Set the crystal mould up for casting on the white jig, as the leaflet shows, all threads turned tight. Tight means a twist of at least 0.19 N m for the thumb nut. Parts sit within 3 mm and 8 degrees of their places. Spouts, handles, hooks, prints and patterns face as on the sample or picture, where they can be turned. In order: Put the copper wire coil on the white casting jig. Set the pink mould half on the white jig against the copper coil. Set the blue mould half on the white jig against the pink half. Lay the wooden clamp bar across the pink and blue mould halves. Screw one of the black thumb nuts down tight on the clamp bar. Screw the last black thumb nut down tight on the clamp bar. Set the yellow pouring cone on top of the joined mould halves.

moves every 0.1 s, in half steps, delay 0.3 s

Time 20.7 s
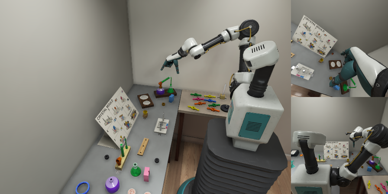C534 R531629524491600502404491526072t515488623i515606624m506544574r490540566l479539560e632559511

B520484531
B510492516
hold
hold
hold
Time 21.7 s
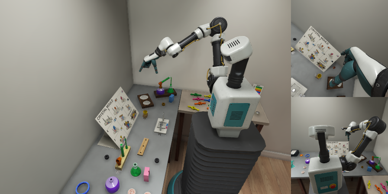C534 R502628521491600501401490509072t515488623i515606624m506544574r490540566l479539560e608559526

hold
hold
R496502509498500501500t500508502i500493502
R493512527496500501500t500512501i500489501
R486526549493502504500t500512501i500487501
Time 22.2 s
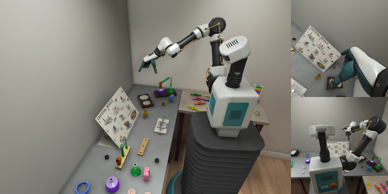C534 R502628521491600501401491509072t515488623i515606624m506544574r490540566l479539560e608559526

R483540567491504506500t500511500i500488500
R481552577489508507500t500511500i500488500
R485562574489510505500t500511500i500488500
R487566566491512505500t500511500i500490500
R489572559493514504500t500508500i500495500
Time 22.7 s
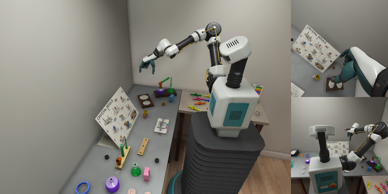C534 R499635533488599496401488511048t515503625i515589625m506544574r490540566l479539560e608579548

R493574552493514504500t500502500i500497500
R497568544492514502500t500502500
R498550532496512501500t500503499i500494499l500500499
R499534519498508501500t501514498i501485498m501500497r500500497l500500498
R500516506t500501500i500501500m501500500r500499500l500500499
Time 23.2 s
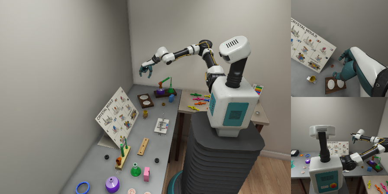C534 R496654549483598488404486523030t515515625i516577625m506544574r490540566l479539560e608612563

R500506500500502500500i499506501m500500501r500500501l500500501
R499498498r500500501l500500501
Rt500497500
hold
hold
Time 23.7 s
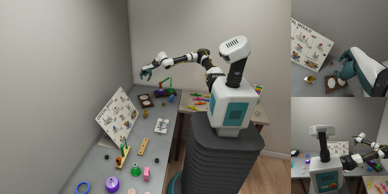C534 R495661553482598487405486529025t515519624i515575625m506543574r490540566l479539559e608619564

hold
hold
hold
R498494494
hold
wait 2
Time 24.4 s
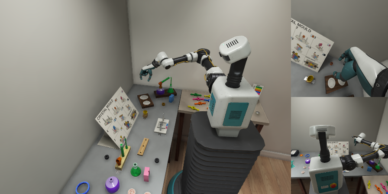C534 R495660553482598487405486529028t515517624i515577626m506543574r490540566l479539560e608618564

hold
R500496500
R497494505499502504500
R491492513498506507500
R486492524494510510500
R483490536495512512500
